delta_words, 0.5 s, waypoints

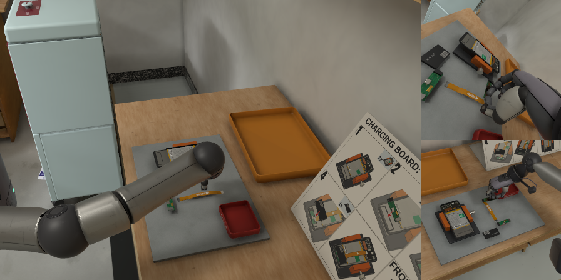R -8 687 782, 0 99 10, 6 -10 99, 0, tips 14 31 91, 16 46 93, 6 38 53, -8 36 47. Base. Camera 1574, 1 58 81, 100 -1 0

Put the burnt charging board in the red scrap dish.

R right 84 down 13 near 79 tipnear 2 cw 14t502512493i502488492m500500500r500500500 B500500500
